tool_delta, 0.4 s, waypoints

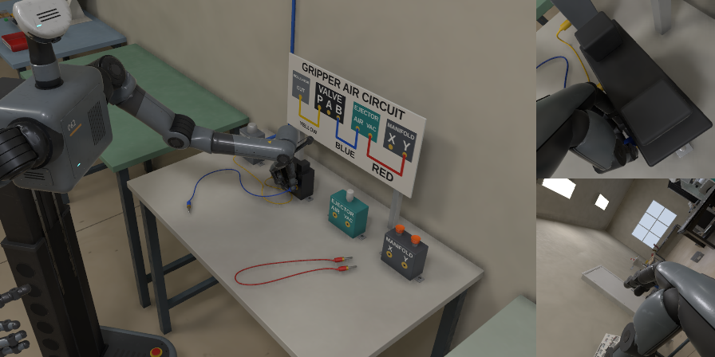R -456 796 697, 95 -18 27, 25 -14 -96, 96, tips 17 -13 122, 29 106 124, 6 107 125, -18 107 121. L 86 1156 1584, 31 91 -29, 53 -42 -74, 7, tips 15 -31 124, 24 -57 125, 6 -53 124, -14 -42 57. Base. Camera 2059, 0 58 82, 100 -1 0

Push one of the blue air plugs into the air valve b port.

R500499503500500500500 L494501497500500500520t502507500i501489500m500484500r500502509 B500500501
